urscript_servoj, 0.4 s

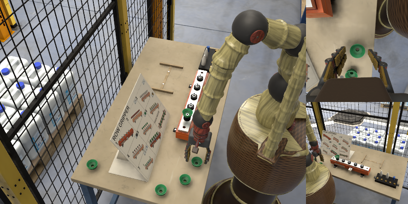R joints -53 2 53 113 0 11 123, 240 274 874, 0 1 -100, -94 -34 -1, 70. Torso joints 303. Base. Camera -142 1054 2136, 44 -54 -72, -79 -61 -2
servoj([-0.9166, 0.0421, 0.9294, 1.9730, -0.0018, 0.1862, 2.1458])
rq_move(120)
set_torso([0.303])
set_base([0.000, 0.000, 0.0000])

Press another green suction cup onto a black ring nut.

servoj([-0.9158, 0.0875, 0.9623, 1.9419, -0.0060, 0.1364, 2.1488])
